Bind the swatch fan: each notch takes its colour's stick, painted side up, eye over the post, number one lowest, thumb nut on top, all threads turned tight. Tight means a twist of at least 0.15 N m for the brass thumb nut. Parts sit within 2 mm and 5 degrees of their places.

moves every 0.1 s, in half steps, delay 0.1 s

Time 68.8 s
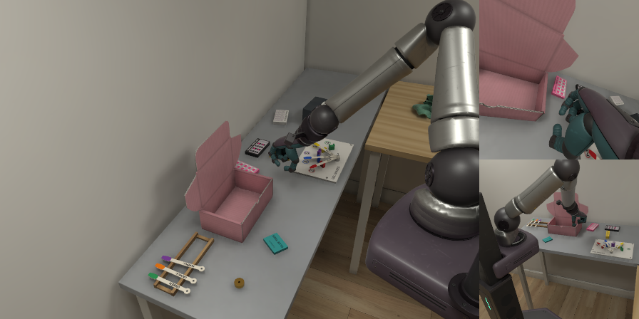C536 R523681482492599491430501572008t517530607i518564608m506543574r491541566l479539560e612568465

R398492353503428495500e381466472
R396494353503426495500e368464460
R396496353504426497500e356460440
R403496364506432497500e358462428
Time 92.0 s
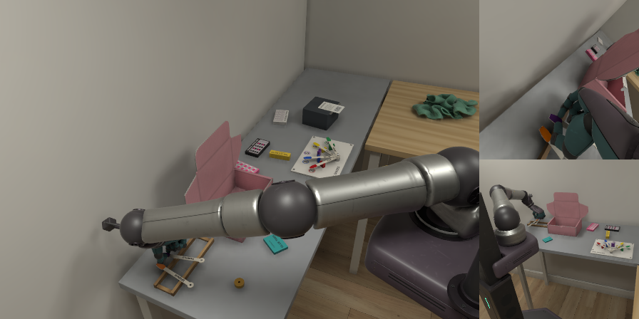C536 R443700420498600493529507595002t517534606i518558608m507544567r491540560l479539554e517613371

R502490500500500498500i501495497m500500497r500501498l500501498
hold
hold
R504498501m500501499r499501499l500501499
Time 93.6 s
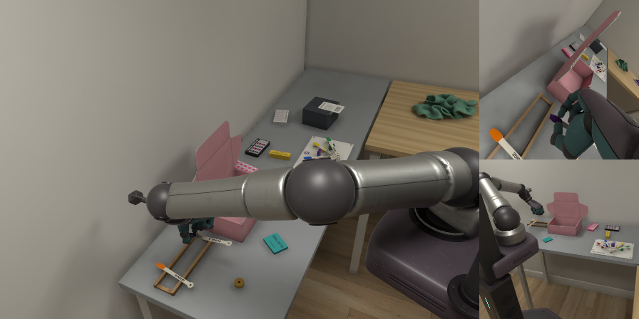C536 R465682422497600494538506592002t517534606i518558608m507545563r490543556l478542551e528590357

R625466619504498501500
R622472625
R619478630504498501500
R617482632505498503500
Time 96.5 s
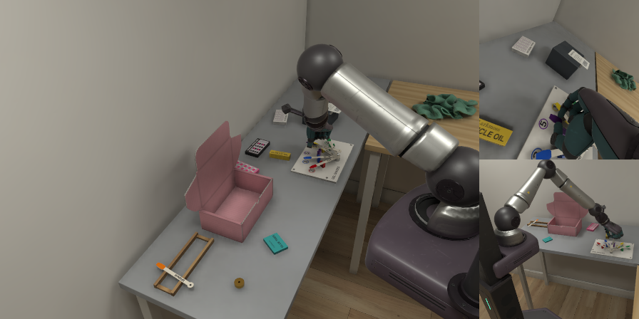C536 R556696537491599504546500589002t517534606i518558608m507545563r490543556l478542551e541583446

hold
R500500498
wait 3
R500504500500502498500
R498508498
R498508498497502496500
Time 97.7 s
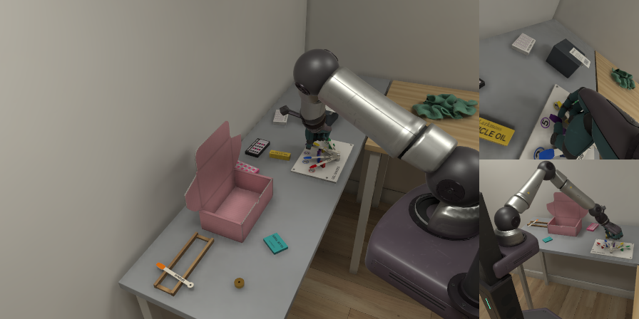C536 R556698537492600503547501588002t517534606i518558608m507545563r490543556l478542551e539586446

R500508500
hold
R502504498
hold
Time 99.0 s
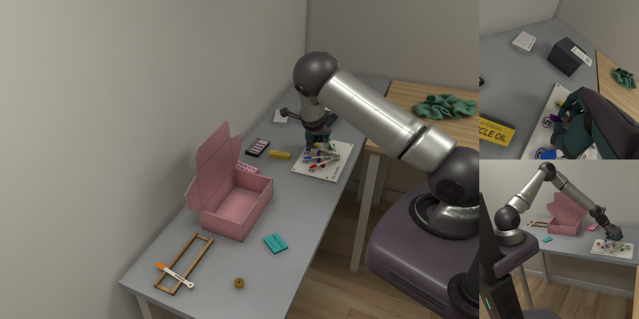C536 R556699537492600503548501588002t517534606i518558608m507545563r490543556l478542551e539587447

hold
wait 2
R502500498502498502500
R499502496
R501504496505498503500
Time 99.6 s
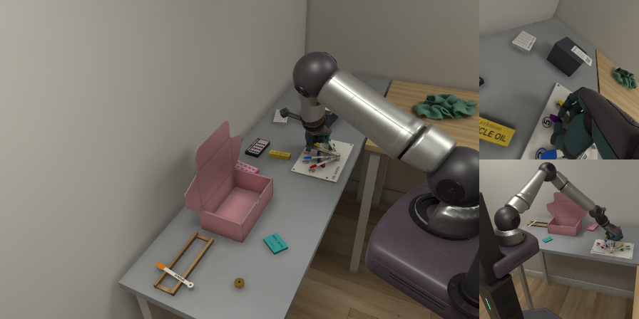C536 R556700537492600504547501588002t517534606i518558608m507545563r490543556l478542551e539587447

R502504498
R502504498
R502502500
hold
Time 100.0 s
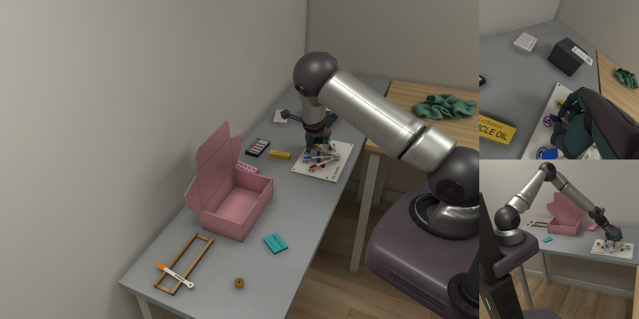C536 R556701537491599505547499588002t517534606i518558608m507545563r490543556l478542551e539587447

hold
hold
Rt500502499i500497498
Rt499500500i500499500
Rt500498500i500502500
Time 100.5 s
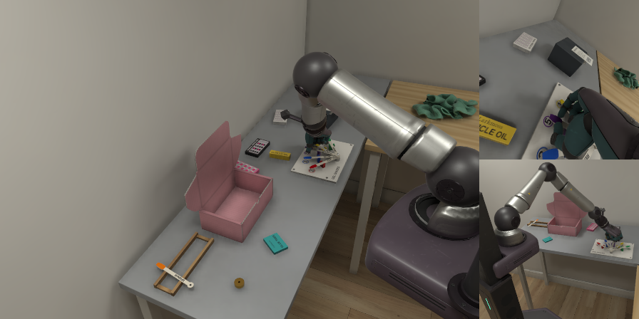C536 R556701537491599505547499588003t517534607i518558608m507545563r490543556l478542551e539587447

Rt500496500i499505500
Rt500492501i499510500m500499503r500499502l500499501
Rt500494501i499508500m500500506r500497503l501497503
Rt500497500m500500506r500498506l500498505
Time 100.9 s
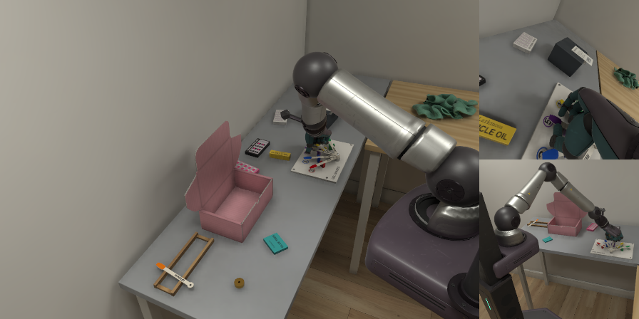C536 R556701537491599505547499588009t517530607i518563608m507544563r490543556l478541551e539587447

Ri500501500m500500506r500499504
Rm500499505r500500503l500500502
Rm500499505r500501504l500501503
R502494500
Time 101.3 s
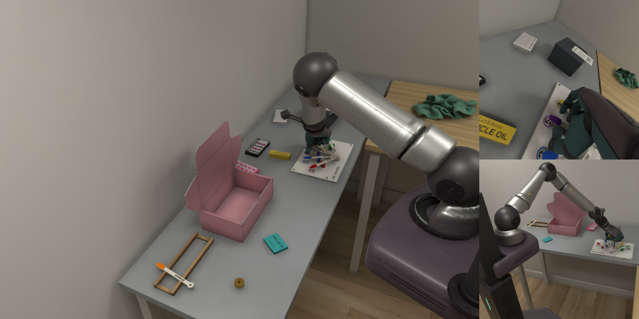C536 R556701537491599505547499588014t517526607i517567608m507544571r490541561l478539556e539587447

R502488500r500500502
R501472496r500500502l501500501
R498452492r500499501
R495436483
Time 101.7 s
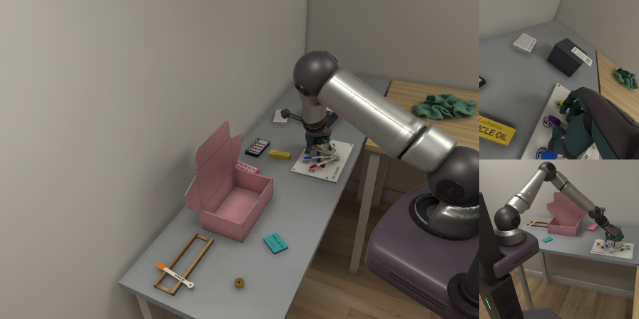C536 R556699537491599505547499588014t517526607i517567608m507543574r490541565l478540558e539586447

R489428476l500499501
R488436472
R491450475
R495468483
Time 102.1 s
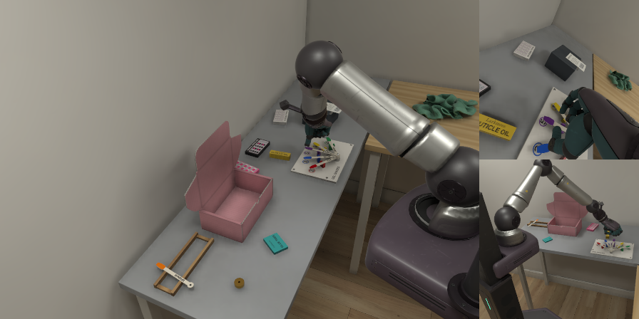C536 R554689534491599506547499588014t517526607i517567608m507543574r490540566l478539559e539579441

hold
R499492496
hold
hold
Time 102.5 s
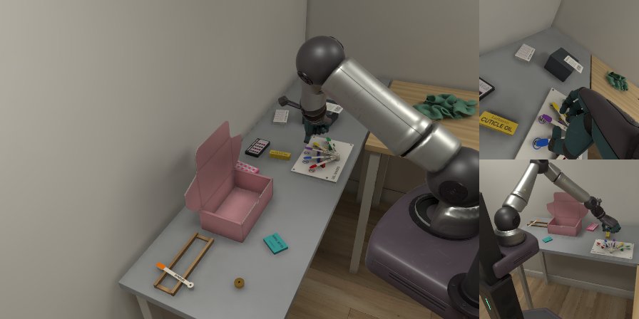C536 R553686532491599505547499588014t517526607i517567608m507543574r490540566l478539559e539576438

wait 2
Rt501498504i499504506m499500504
Rt501488513i500516515m499505522
Rt500474517i502529516m498528543
Rt498467512i504531509m499552544
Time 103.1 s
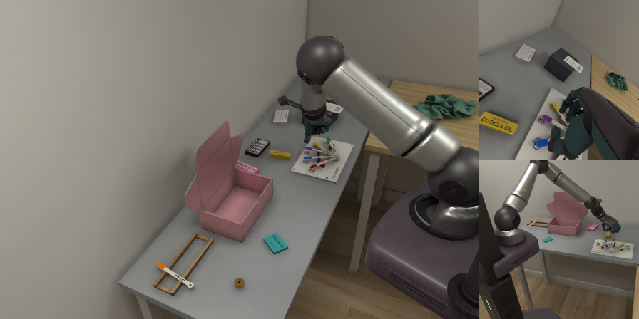C536 R553685532491599505547499588019t518523612i516573615m506543581r490540566l478539559e539576438

Rt499474504i506522501m498552528
Rt498486500i505510500m503539509
Rt499494499m502519501
hold
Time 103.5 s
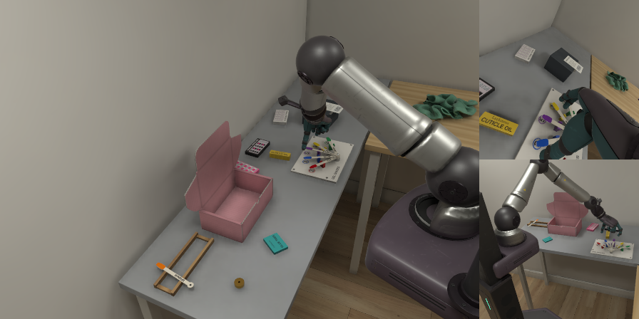C536 R553685532491599505547499588096t516490624i522605624m504598626r490540566l478539559e539576438

hold
R498498488500496502500t499512501i500489501m500489500
R493496473500492502500t499511501i500488501
R481494445500486500500t500514501i500489500m500489500
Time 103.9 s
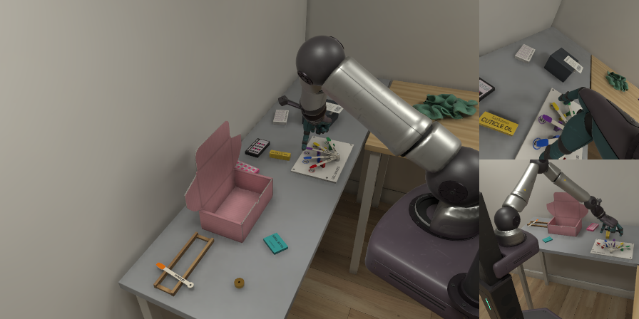C536 R553685532491599505546499589096t515490624i523602625m506604626r490540566l478539559e539575438

R470490416500480500500t500511500i501491499m500489500
R455488382500474498500t500512500i500490500m500488500
R447486360500468498500t500511500i500489500m500488500
R441484342498464498500t500511500i500488500m500488500
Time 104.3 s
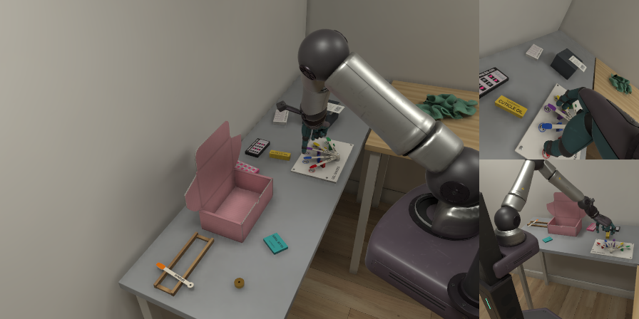C536 R549684521490599505538499593065t515507625i524587625m506588626r490540566l478539559e539570431

R440484336498460498500t500501500i500500499m500499500
R439484332497460496500t500505499i500498499m500497499r500500499l501500499
R439484332499460496500t500502500i500496500m500495500r500500501l501500500
R437484333499460496500i500495501m500495500
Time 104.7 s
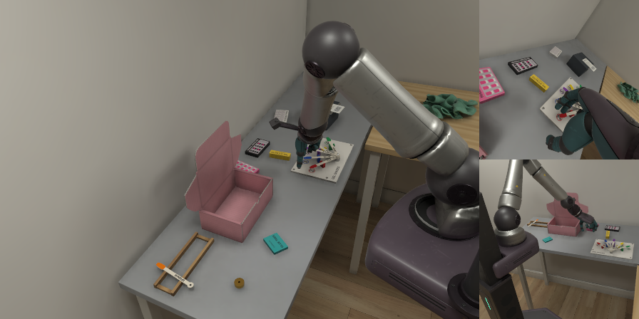C536 R539682496491600502518499598051t515514625i524580625m506581625r490540565l478539559e539561414

R437484333499460496500t500503500i500496500m500496500r500500501l500500501
R437486333499460494500t500504500i500499500
R437486333499460494500t500502500i500499500
R437488333499460494500t500503500i500498500m500498500r500500499l500500499
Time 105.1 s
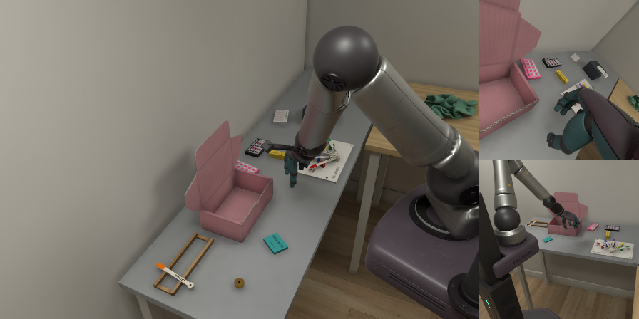C536 R529679470493600501497499600041t515519624i523574625m506575625r490540566l479539560e540557391

R437488333499460496500t500499500i500499500m500499500r499500500l501500500
R435492333499460496500r499500500l501500500
R431496334499458496500t500499500r500500501l500500501
R426506337501458496500
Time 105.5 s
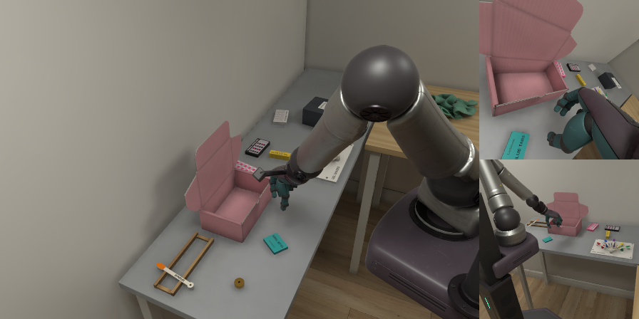C536 R519678444496600500475500597039t515520624i523573625m506574625r490540566l479539559e547557367

R421516342501456496500
R415536353501456496500r500500499
R411556366500456498500
R416570390500460498500
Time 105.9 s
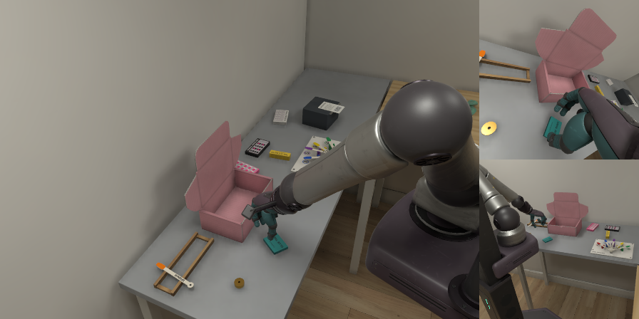C536 R506680419499600500454500589039t515519624i524573625m506574625r490540567l479539560e555561349

R427572414500464500500
R446560441500474500500
R464544462498482500500
R482526479498490500500
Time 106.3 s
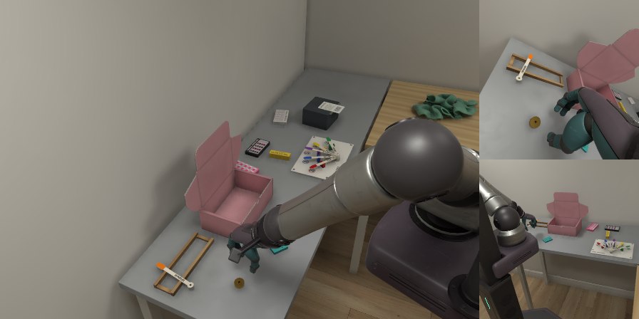C536 R493691403500600501436500577039t515519624i524574625m506574625r490540566l479539560e550571343

R492512489
hold
hold
hold
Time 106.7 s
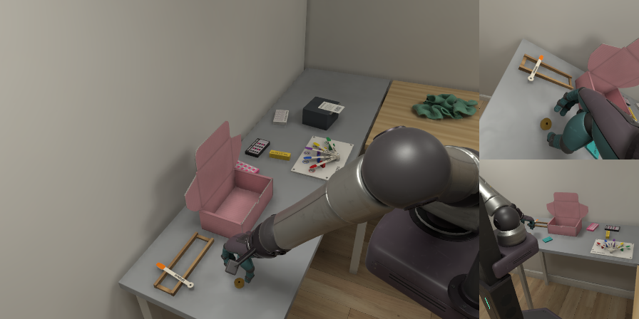C536 R491694401500600500433500575039t515519624i524574625m506574625r490540566l479539560e549572343

hold
hold
hold
R503498504
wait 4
R500504500500494500500
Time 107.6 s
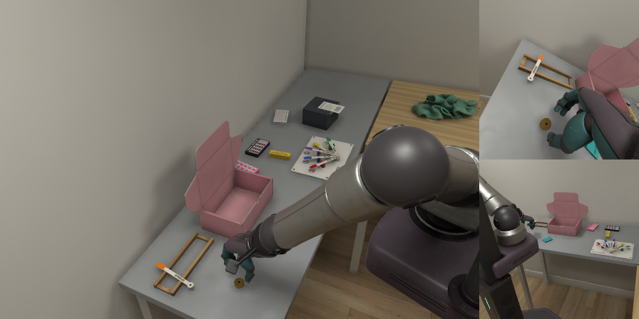C536 R492694401500600500433500575039t515519624i524574625m506574625r490540566l479539560e548572344

R500508500500488500500
R498518500500474500500
R498526498500464502500
R498534498500466502500
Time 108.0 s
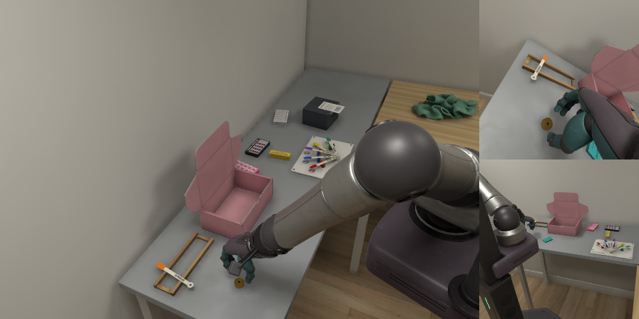C536 R491696401500600500426500567039t515519624i524574625m506574625r490540566l479539560e545571349

R499540496500474502500
R500538498
R502534498
R502522500
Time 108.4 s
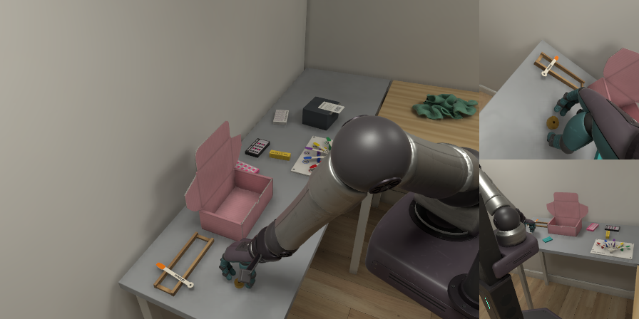C536 R491702401500600500419500558039t515519624i524574625m506574625r490540566l479539560e540574353

hold
hold
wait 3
Rt500505500i500495500m500495500
R502498500500500498500
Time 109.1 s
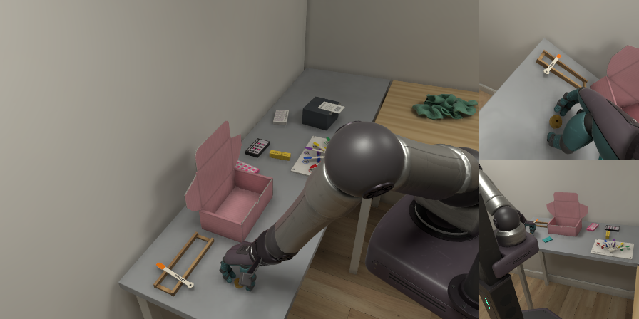C536 R491704401500600500419500558039t515519624i524574625m506574625r490540566l479539560e539575353

Rt500505500m500495500
Rt500505500i500495500m500495500
Rt500504500i500495500m500495500
Rt500504500i500495500m500495500
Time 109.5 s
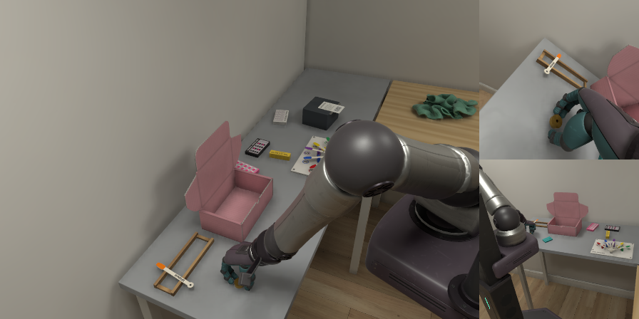C536 R491704401501600500419501558028t515524624i524568625m506568625r490540566l479539560e539574353

Rt500505500i500495500m500495500
Rt500502500i500497500m500495500
Rt500500499i500501500m500495500
Rt501509498i499496499m500497499l500500499
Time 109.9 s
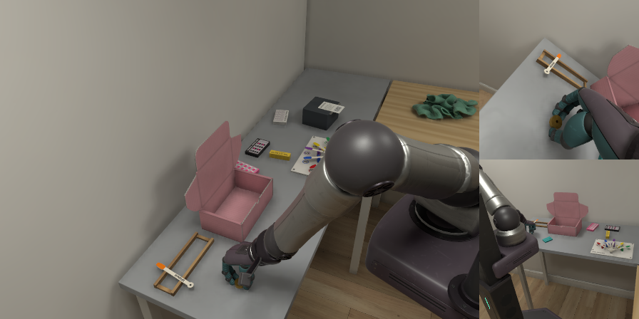C536 R491704401501600500419501558021t515527625i524564626m506562626r490540566l479539560e539574353

R502494502t501517495i499493498m500495497r500500497l501500497
R502484502t501515496i499494498m500497497
R502470502t501515496i499492498m500495497r500500497
R502458502i499491497m500494497r500500497l501501497
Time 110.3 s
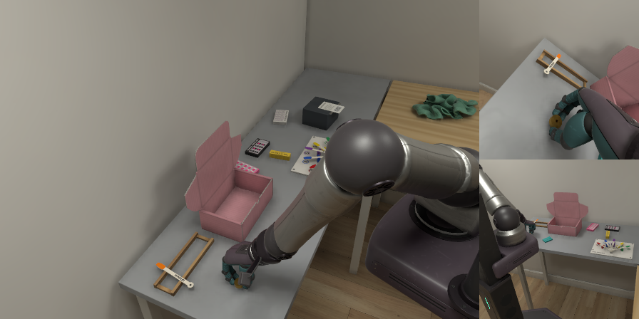C536 R491703401501600500419501558018t515529624i524564626m506562625r490540564l479539558e539574353

R502458500
R502464500r500500497
R502476500r500500497l500500498
hold
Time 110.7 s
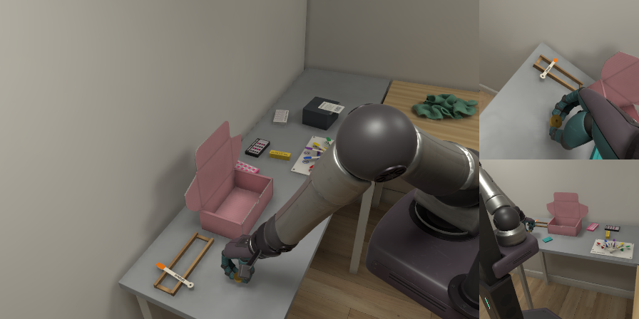C536 R491697401501600500419500558018t515529624i524563625m506562625r490540561l479540555e543569354

Rr500501497l500500498
hold
hold
R505492507500496502500r499501499l500501499
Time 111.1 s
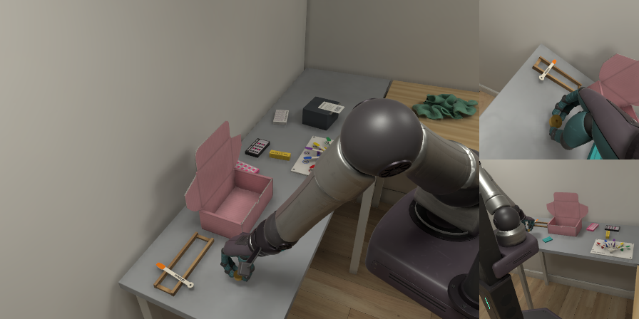C536 R491696401501600500419501558018t515529624i524563625m506562625r490541558l479540553e544567354

R511482514500490502500
R524464532500480500500e506452562
R538448550500468500500t502515496r500501499l500501499e513430601
R557436575498456500500e523412650
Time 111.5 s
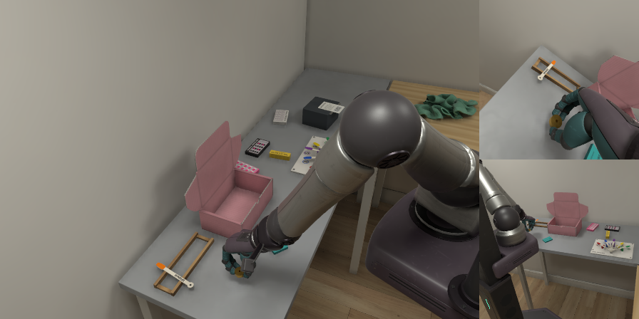C536 R492694402500600500416500555018t515529624i524563625m506561625r490541557l478541552e544565358

R571432594498446500500e538406688
R580438607498442500500r500501499e549418702
R583450612498440502500t503518495i498490497m500493498e556438695
R586462618498440502500t503520494i498489497m500492497r500501500e556462677
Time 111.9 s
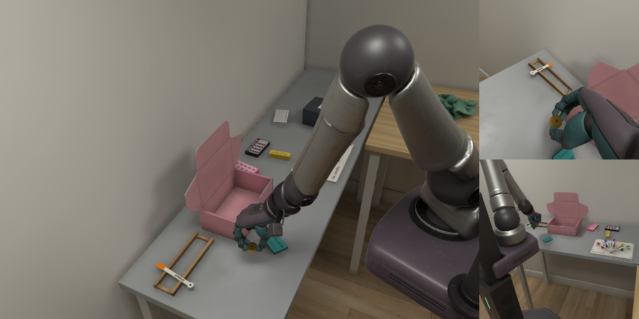C536 R501684416501600500405501532018t515529624i524563625m506562625r490542556l478542551e548551383

R591474625498438500500t503521493i498488496e548482656
R599484632498436500500e534500636
R606490638496434499500e517518621
R609494644496434499500
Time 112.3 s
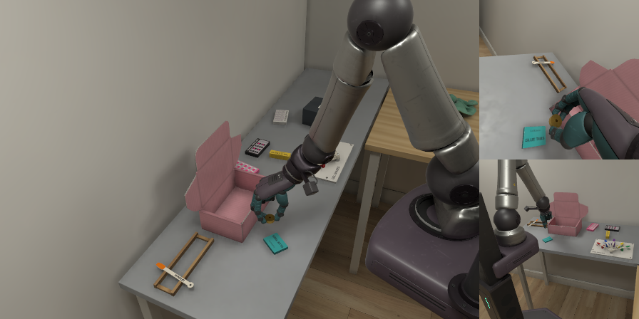C536 R515679438499600500400499495017t516530624i525563626m507561625r490543556l478542551e556547414

R611498646495434497500
R613500645497434496500
R613500645497434496500
R611502644497434496500
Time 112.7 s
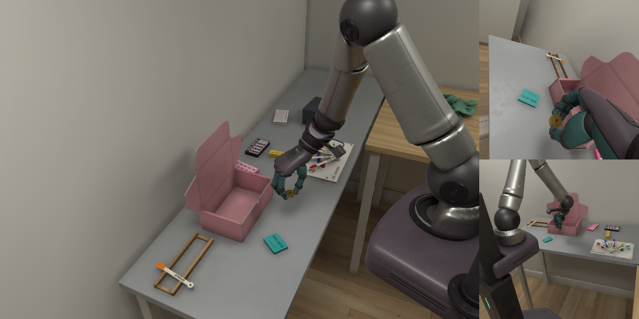C536 R529678458499600498407499464017t516530624i525563626m507561625r490543556l478542551e556552427

R607502644497434496500
R605504645497434496500
R603506645497434496500
R603510645497434496500
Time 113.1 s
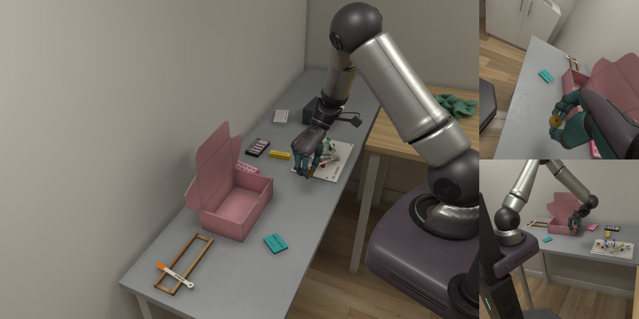C536 R546679481502600497425499434017t516530624i525563626m507561625r490543556l478542551e557563444

R601516644498434498500
R601526642500434498500
R595538636500434498500
R587548624502438498500
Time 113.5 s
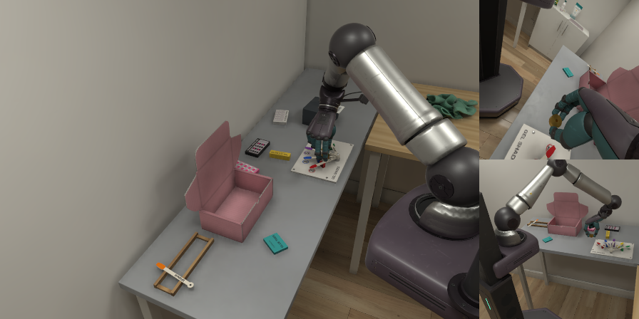C536 R562681504504600497454499411017t516530624i525563626m507561625r490543556l478542551e561579461

R573554604502444500500
R556552579502454500500
R537544554502468500500
R523530532502480500500
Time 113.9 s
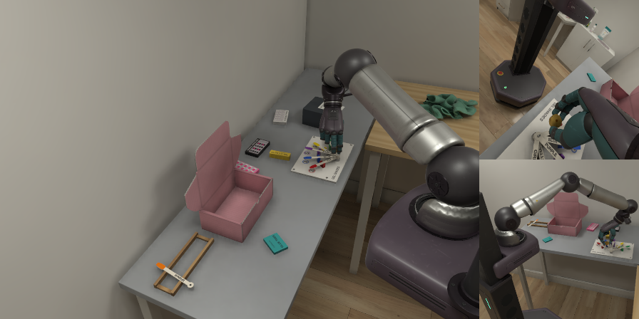C536 R574689521505600498483499401017t516530624i525563626m507561625r490543556l478542551e568598473

R511516516t502514496i498490497m499494498
Rt502513496m499495498
hold
Rm500495498
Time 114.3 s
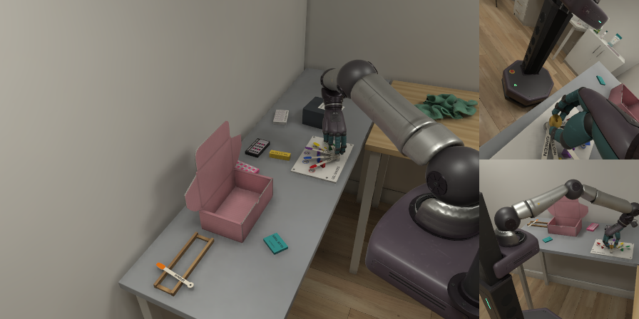C536 R577693526505600499492499400018t516530624i524563626m506561625r490543556l478542551e570605475

hold
hold
Rt502515496
Rm500494498
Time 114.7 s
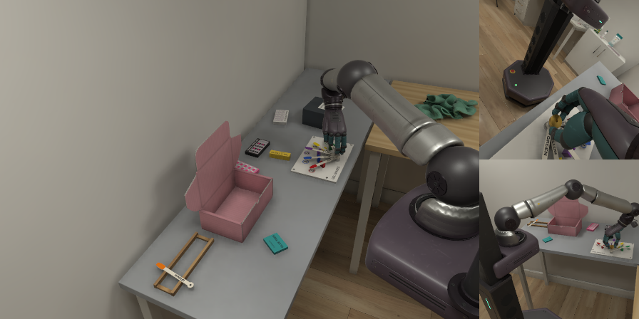C536 R577693526505600499492499400018t516529624i524563626m506561625r490543556l478542551e570605475

R499498496t502516496
Rt501516495i498489496
hold
hold
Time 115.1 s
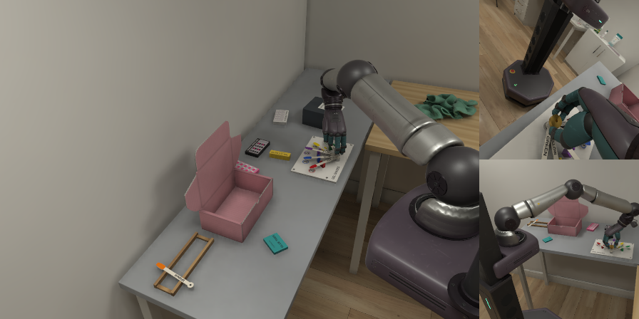C536 R577693526505600499492500400018t516529624i524563625m506561625r490543556l478542551e570605475

R499500496498498502500
R500500498499498504500
R500504498499500504500
R500504498
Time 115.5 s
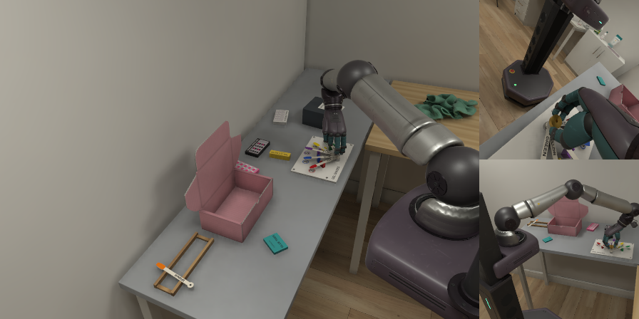C536 R577693526504600499493499400018t515529624i524563625m506561625r490543556l478542551e570605475

R500506498
R500506498500500502500
R502506498
R502506498
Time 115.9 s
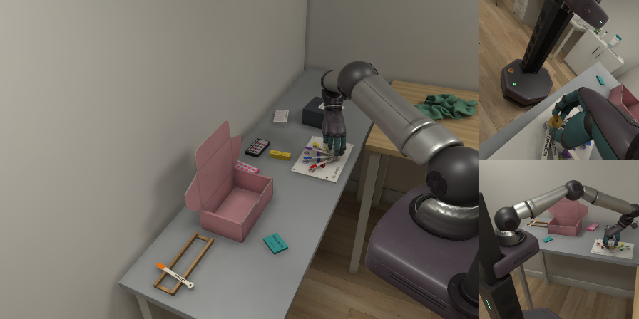C536 R577694526503600498492499400018t515529624i524563625m506561625r490543556l478542551e571606475

R502504498
R500504498
hold
hold
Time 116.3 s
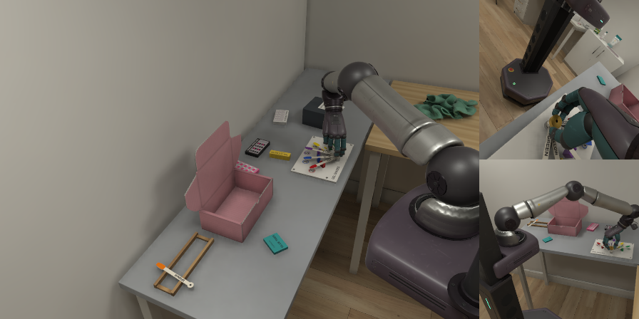C536 R577695526503600498492499400018t515529624i524563625m506561625r490543556l478542551e571606476

Rt503518495
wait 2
R502500498500516500500m500494497
R502500498500536500500
R502500498500570500500
R502498500500600500500t502516495i498491497m500496498e546464507
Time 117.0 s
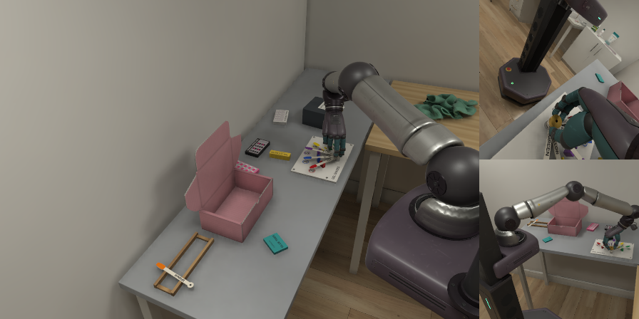C536 R577696526503600498486499401018t515529624i524563625m506561625r490543556l478542551e572606476

R502498500500626500500t503518495i497490497m500495498
R502498500500638500500t503520493i497489496m500493497
R502498500500646500500t504521493i498488496
R502498500500648500500
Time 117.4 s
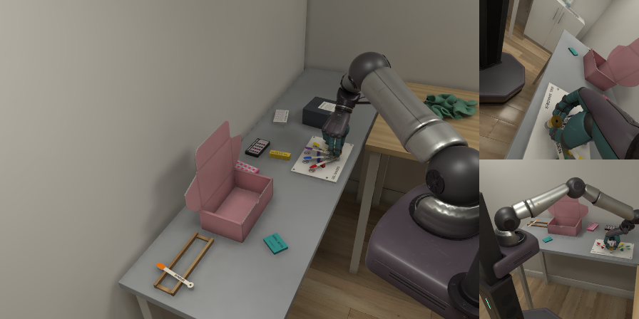C536 R577696526502600497433499425018t515529624i523563625m506561625r490543556l478542551e578599477

R504498499500648502500
R504498497500648502500
R504498497500648502500e494410456
R503498495500648500500
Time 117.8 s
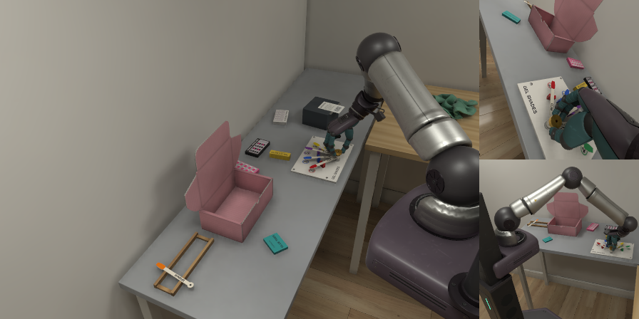C536 R577696527499600497400499495018t515529624i524563625m507561624r490543556l478542551e580586473

R503498495500648500500
R501498496500648500500
R503498493500648500500
R502498491500648498500e413466437
